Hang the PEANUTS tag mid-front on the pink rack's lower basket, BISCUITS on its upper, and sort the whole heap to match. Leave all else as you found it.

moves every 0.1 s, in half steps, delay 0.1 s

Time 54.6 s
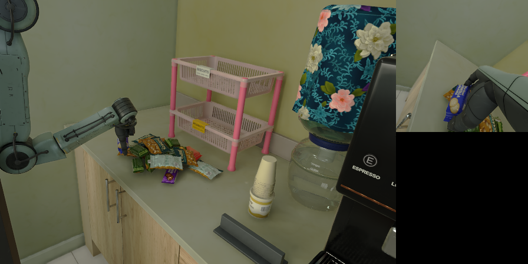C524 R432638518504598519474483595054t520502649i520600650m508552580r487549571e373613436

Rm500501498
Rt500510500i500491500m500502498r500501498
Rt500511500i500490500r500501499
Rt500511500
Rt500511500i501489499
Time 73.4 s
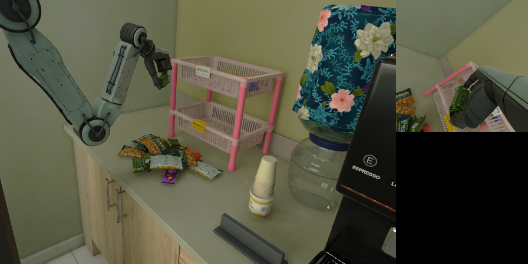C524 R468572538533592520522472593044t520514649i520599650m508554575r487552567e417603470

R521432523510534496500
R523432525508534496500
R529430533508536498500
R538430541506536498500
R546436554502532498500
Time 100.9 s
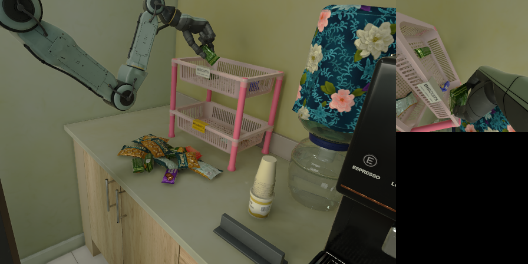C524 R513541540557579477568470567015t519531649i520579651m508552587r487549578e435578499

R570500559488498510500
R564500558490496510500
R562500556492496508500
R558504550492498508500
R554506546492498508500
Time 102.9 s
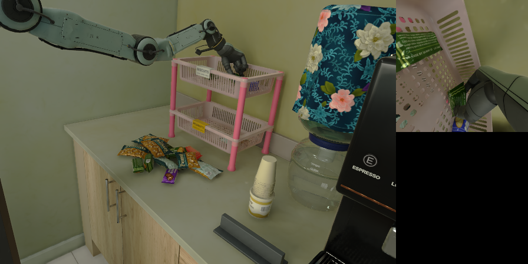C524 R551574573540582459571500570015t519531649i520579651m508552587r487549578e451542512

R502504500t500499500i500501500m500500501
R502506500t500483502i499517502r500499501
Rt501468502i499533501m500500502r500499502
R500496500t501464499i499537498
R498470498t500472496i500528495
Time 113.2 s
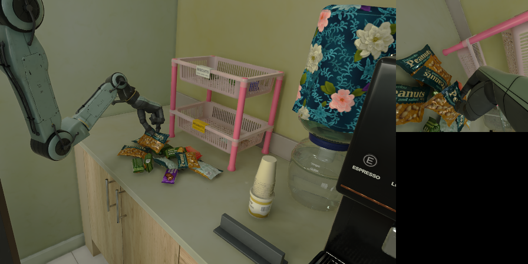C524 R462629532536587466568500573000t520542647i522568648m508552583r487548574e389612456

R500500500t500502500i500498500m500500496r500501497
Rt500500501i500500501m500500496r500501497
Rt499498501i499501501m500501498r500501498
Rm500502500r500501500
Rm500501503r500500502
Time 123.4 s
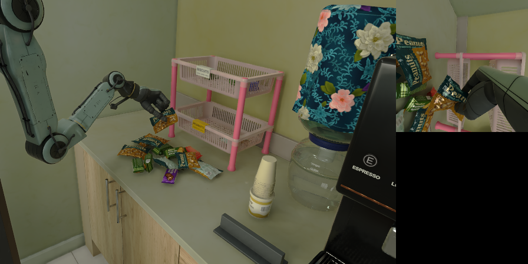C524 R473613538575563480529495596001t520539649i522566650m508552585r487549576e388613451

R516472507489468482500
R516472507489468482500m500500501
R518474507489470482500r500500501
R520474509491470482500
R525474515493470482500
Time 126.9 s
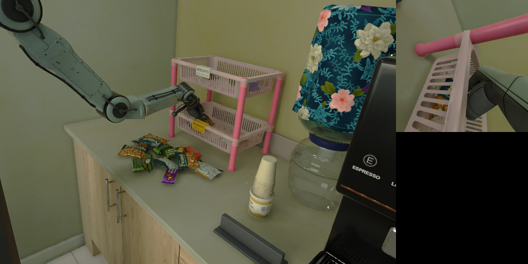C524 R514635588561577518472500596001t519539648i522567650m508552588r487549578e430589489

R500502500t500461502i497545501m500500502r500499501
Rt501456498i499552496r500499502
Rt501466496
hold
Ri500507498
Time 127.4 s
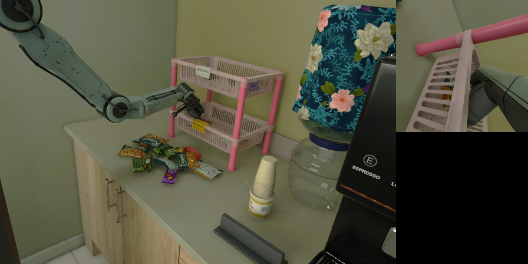C524 R514636588561577518472500596072t520494649i520618651m508552589r487548580e430589489

hold
hold
R500498500
R498486494502500492500
R495472486505500482500
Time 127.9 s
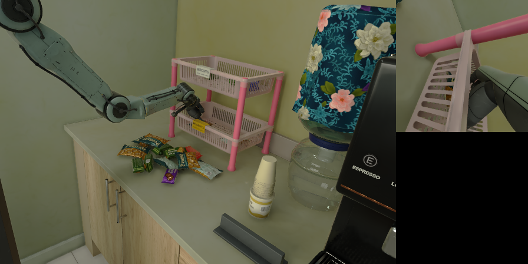C524 R514635588561577518472500596083t520487647i520625649m508552589r487548580e430589489

R491462480507500474500
R491452478509500468500
R493450476511500466500
R495450476511500466500
R495452476509500466500
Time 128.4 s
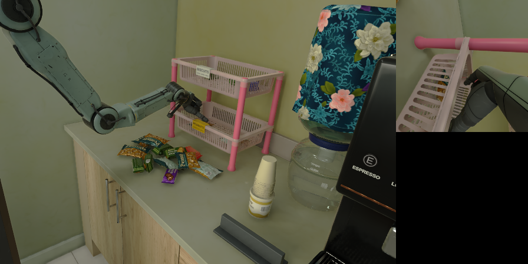C524 R513623583578557523472500596083t520487647i520625649m508552589r487548580e420598480

R493452474509500466500
R491450472511500466500
R485450467509500466500
R468458449507500476500
R449470432505500486500
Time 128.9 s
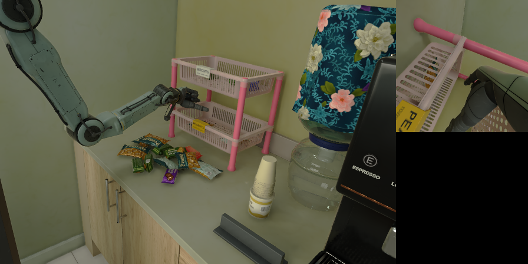C524 R510607574593525528471500596083t520487647i520625649m508552589r487548580e407607467

R437482424502502496500
R431490423498502504500
R427496427496504510500
R427504435495508514500
R430514453493514520500
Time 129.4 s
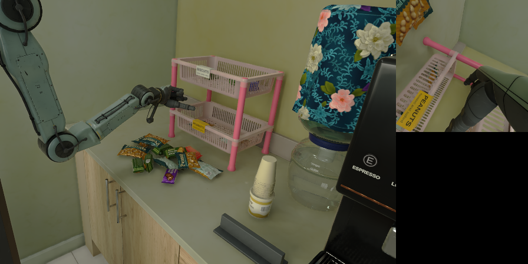C524 R491603553593527526473500596083t520487647i520625649m508552589r487548580e390613450

R437524470491520524500
R447528488491524526500
R458530500493524528500
R466532507495524528500
R470532511495526526500
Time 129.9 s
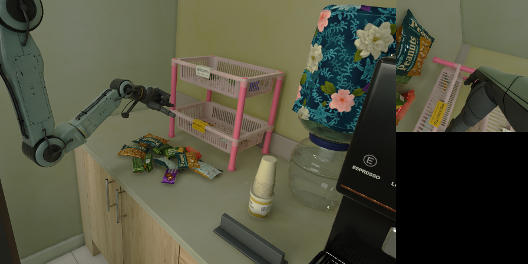C524 R476610547587549506491502600083t520487647i520625649m508552589r487548580e388613449

R473530515497524526500
R473530517499524526500
R475532519499524526500
R477532519499524526500
R477534517501524526500
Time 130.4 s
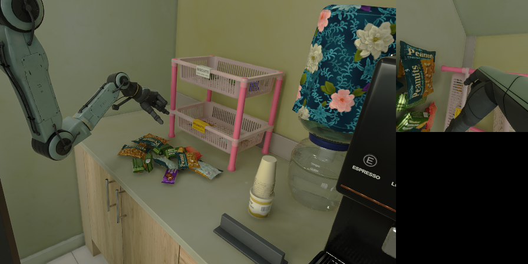C524 R469619550573567488512505599083t520487647i520625649m508552589r487548580e391612457

R477538517503524526500
R477540515505524526500
R479542515505524526500
R482542513505518520500
R486536509505514514500
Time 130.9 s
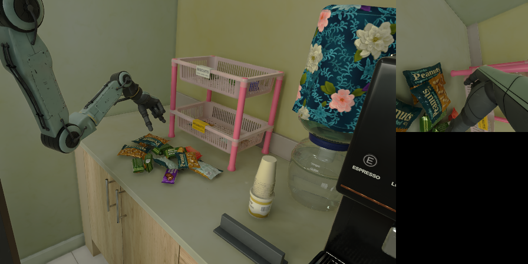C524 R461631554550583475534508594083t520487647i520625649m508552589r487548580e393610466

R492520504502508508500
hold
R500500500
hold
hold
R504522498506508498500t500508501i500497501
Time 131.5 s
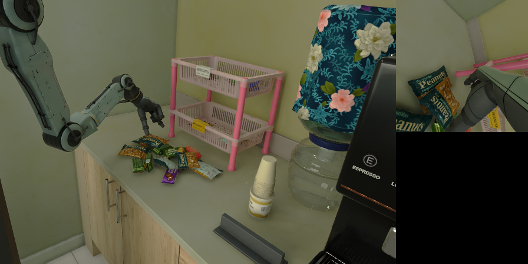C524 R459636555543586473540509591083t520487647i520625649m508552589r487548580e394610467

R506544496510518496500t500511501i500493501
R506554494510518494500t500513501i500490501
R504554496508514494500t499511500i499490500
R502544498506508498500t499511500i499491500
R500530500t500511500i500491500
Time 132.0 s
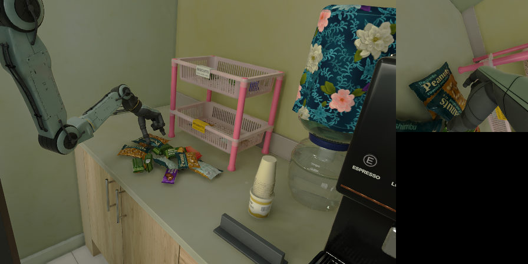C524 R460647554543587474551501586062t520501649i520614650m508552589r487548580e392611463

R500516500t500511500i500490500
Rt501512500i500490500
Rt501510500i500489500
Rt501510500i500489500
R500500500t500509500i500489500
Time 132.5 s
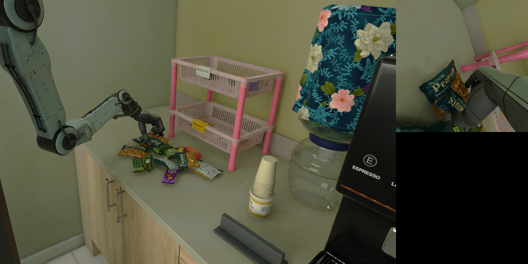C524 R460651554542587474552500586039t519517649i519598650m508552589r487548580e391611462

Rt500509500i500489500
Rt500510500i501488500
Rt501511500i502487500
Rt501512500i502487500
Rt500503499i500497499
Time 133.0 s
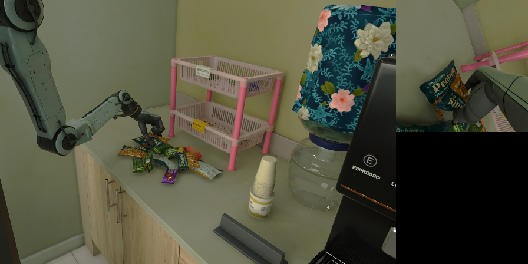C524 R460651554542587475552500586022t519526649i520583650m508552589r487548580e391611462

Rt501508498i501492498m500500499r500501498
Rt501513497i501488497m500500496r500500496
Rt501515497i502487497
R500496500m500500496r500500496
R500480500m500500496r500500497
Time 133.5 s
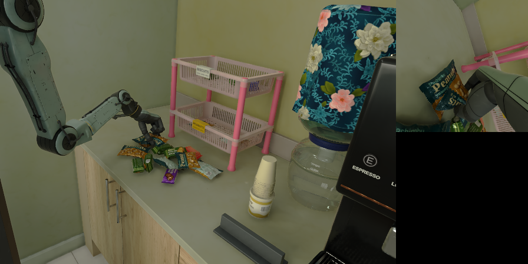C524 R460651554542587475552500586008t519535648i521572649m508552586r487548577e391611462

R500460500m500500496r500500497
R500440500m500500496r500500497
R500430500m500500496r500501497
R500438500i500496499m500500496r500501497
R500452500m500500497r500501497
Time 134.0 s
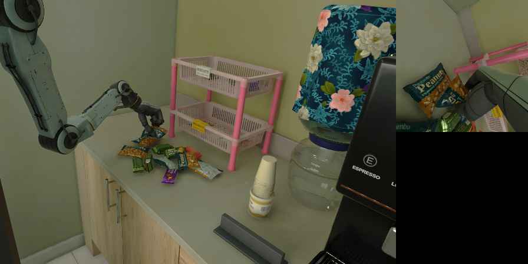C524 R460639554542587475552500586003t520539647i522569648m508552580r487549572e392610464

R500474500i500496499m500501498
Rt501506499m500501498r500501498
Rr500502499
Ri500496499m500501499
Ri501495499r499501499
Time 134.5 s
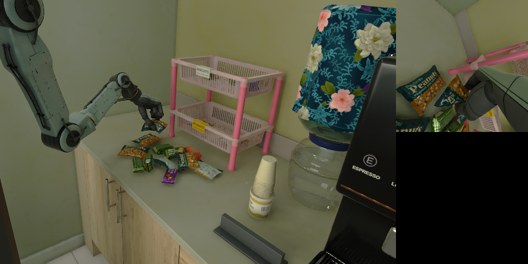C524 R460632554542587475552500586002t520540647i522569648m509554576r487551568e393610466

hold
Rt500506499
Ri500495499
hold
Rt501507498i501494499
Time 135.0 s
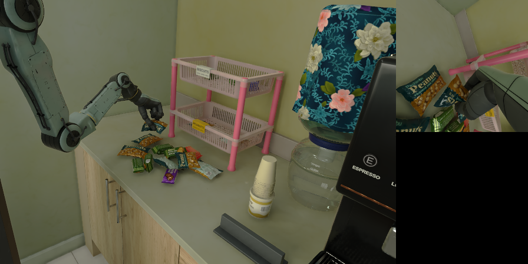C524 R460633554542587475552500586001t520541648i522568648m509554575r486552567e393610466

hold
Rt500507498
R502498500500500498500t500505499i500496499
R508490494496494494500t500503500i500498500m500500501r500500501
R515480485494486490500t500502500i500499500m500499502r501499502
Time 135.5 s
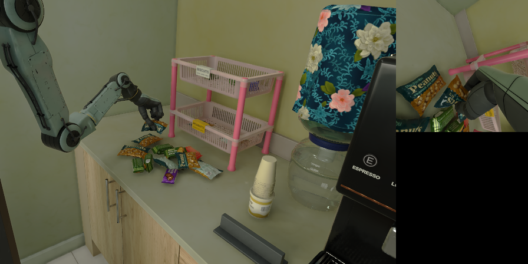C524 R460632554543587475552500586000t520541648i522567649m509554575r486552567e393610466

R525468479491480484500m500499504r501499503
R531462475491476478500i500499500m500499505r500499504
R533460473491474476500t500502500m500499505r500499504
R533460471491474476500t500501500i500499500m499500504r500499504
R533460471493474476500m499500504r500499504
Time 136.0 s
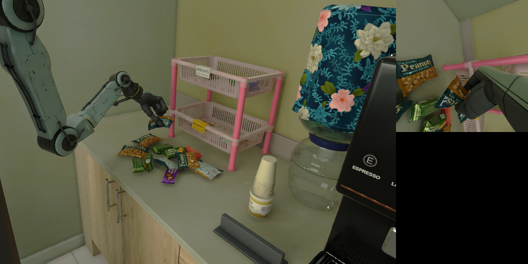C524 R468624549561576478534500594001t519540649i522569650m509553581r486550572e392611461

R535464471493474476500
R535464471495474476500m500500503r500499502
R535464471497472476500r500500502
R537466471497472474500i500499500m500500502
R537470471499474474500
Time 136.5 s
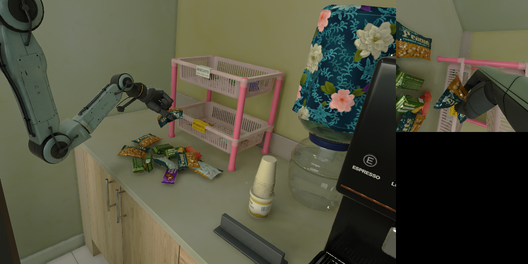C524 R479612541580559494508500600002t519539649i522569650m508553586r486549576e389613451

R539472472499474476500
R541472474501474476500
R549474482503474474500r500499501
R558478494503476474500
R569486515503480478500m500500501
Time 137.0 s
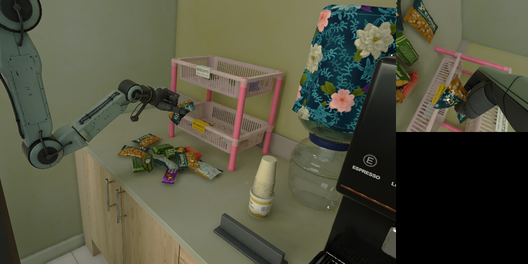C524 R491603535591538516482500598002t519539649i522569650m508553587r486549578e387613446

R578496539505486482500
R578504557503492486500
R573512565502498490500
R569514569504500492500
R567514567
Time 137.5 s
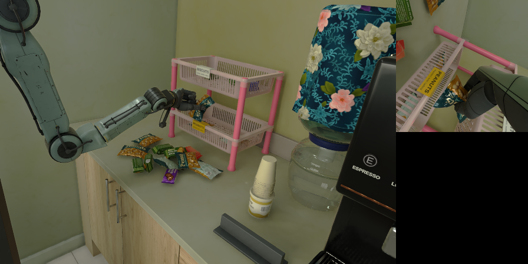C524 R512602547593523527472501596002t519539649i522569650m508553588r486548578e401611455

R558524562498498506500
R548538554495498516500
R534544539493500524500
R519542523491500528500
R511540514491498530500
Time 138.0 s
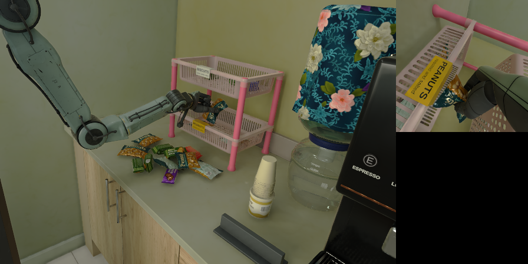C524 R527610562591531527472500596002t519539649i522569650m508553588r486548578e417604468

R510540512491500530500
R510542512491500530500
R513542514491500530500
R512540512491500528500
R512538512493500528500
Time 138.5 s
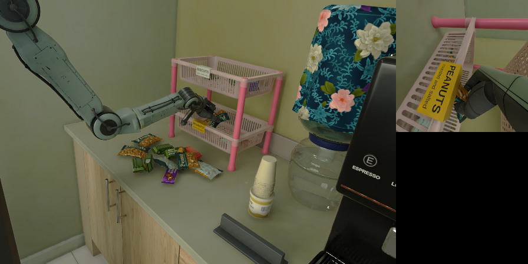C524 R531625566577560522472500596002t519539649i522569650m508553588r486548578e430596475

R512540510493500530500
R512540510491500528500
R512534510493500526500
R510526508495500520500
R504516504496498512500
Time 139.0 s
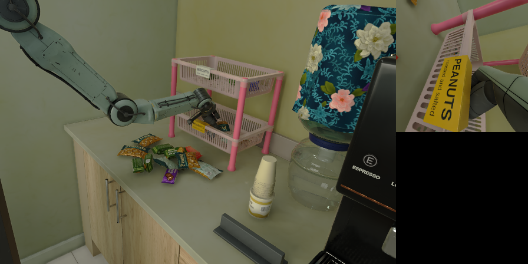C524 R533635568560578518472500596002t519539649i522569650m508553588r486548578e440587481

hold
R498498500500500500500
hold
hold
hold
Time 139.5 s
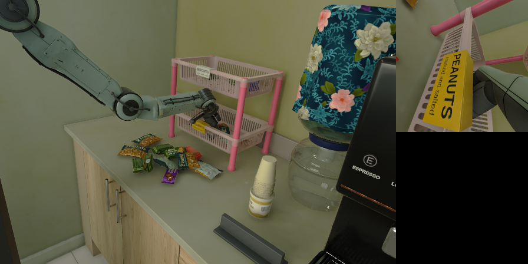C524 R533637568556581517471500596002t519539649i521569650m508553588r486548578e443583483

hold
R500500500
R500502500t500494501i499506501
Rt500472503i498530503m500500501r500500501
Rt500457500i497549499
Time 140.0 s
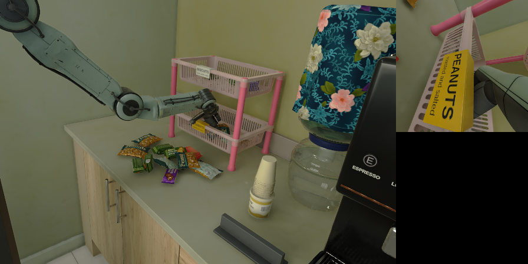C524 R533638569556581517471500596008t519536650i521573651m508553588r486548578e443583483

Rt500457497i499545496m500500501r500500501
hold
hold
hold
hold
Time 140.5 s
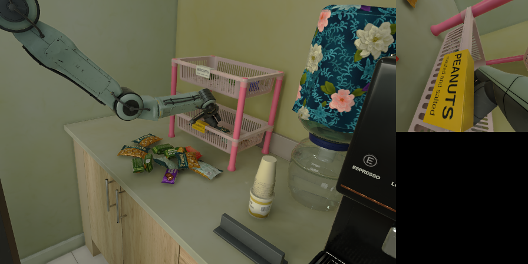C524 R533638569556581517471500596081t519488648i519624649m508553589r486548579e443583483

R500498498
R496486496502500492500
R490472492505500482500
R486460491509500472500
R483452487511500466500
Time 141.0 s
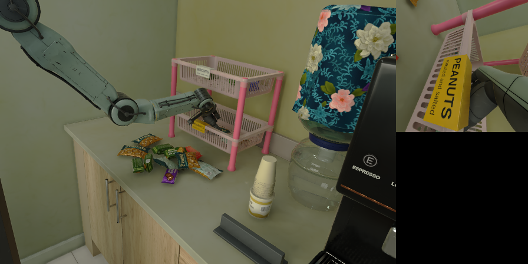C524 R532633568563575519471500596082t519487648i519625648m508553589r486548579e439588481

R481448487511500464500
R483448487511500464500
R485448487511500464500
R485450487511500464500
R485450487511502464500
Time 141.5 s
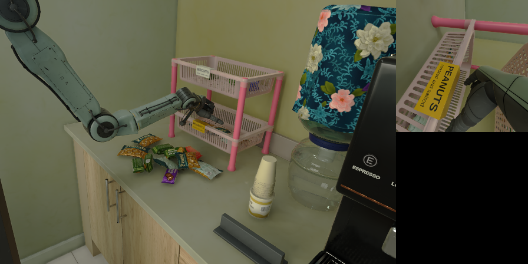C524 R528618564584547526471500596082t519487647i519625648m508553589r486548579e424600472

R481450483509502466500
R465456467509500468500
R448464450507498474500
R433480435503498486500
R425494427
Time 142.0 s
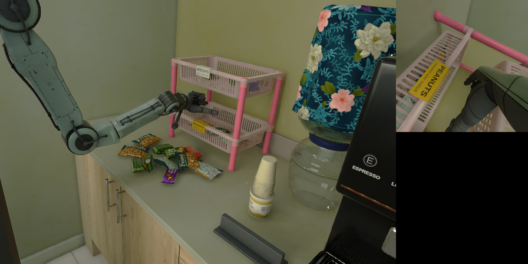C524 R519605555594521529471500596082t519487648i519625648m508553589r486548579e410608462

R421504429500500502500
R419508435498498508500
R412516451495494514500
R407524470493492520500
R412532497489490528500
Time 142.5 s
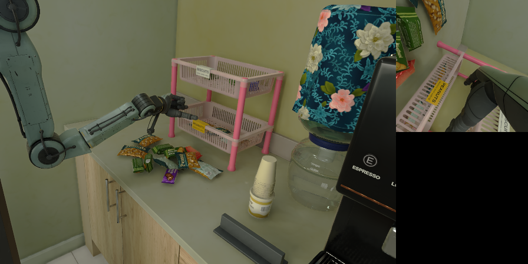C524 R492608537590530532466500594082t519487647i519625648m508553589r486548579e386613444

R421538519487488533500
R429540535487486533500
R436540545487486533500
R440540548485486533500
R438542546483486533500
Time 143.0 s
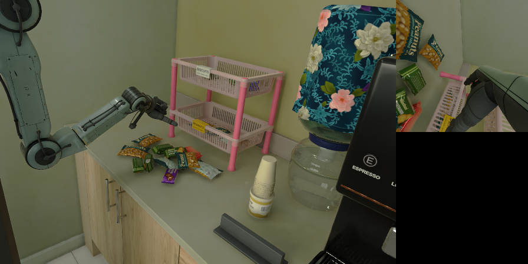C524 R474619545575556536456500590082t519487647i519625648m508553589r486548579e386613445

R438542546483486533500
R440544548483486533500
R440550548483484531500
R442554546483486529500
R453550538485488523500
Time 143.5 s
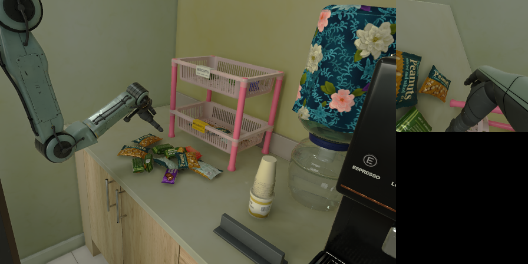C524 R454635560548582532444501583082t519487647i519625648m508553589r486548579e394612456

R465542527491490516500
R480524513496496510500
hold
hold
hold
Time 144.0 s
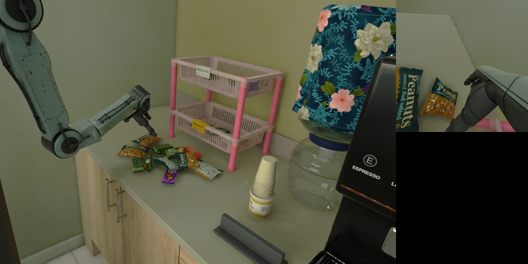C524 R448641563540587530441500580082t519487647i519625648m508553589r486548579e396611459

hold
R502522500500492500500t500506501i500498500
R502544498500484500500t500509501i500495501
R502554498500484500500t500511501i500493501
R500554498500486500500t500511500i500491501
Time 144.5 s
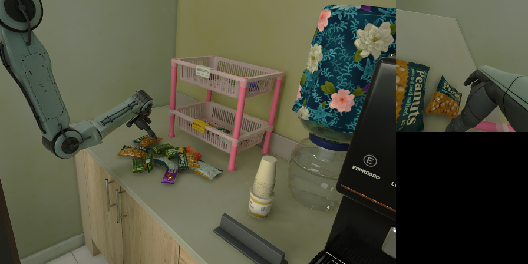C524 R449647563538587533435500576073t519495649i519621649m508553589r486548579e397611459

R500542500500492500500t500511500i500490501
R500528500t500510500i500490500
R498514498t500510500i500490500
Rt500511500i500490500
R500500500t500510500i500489500
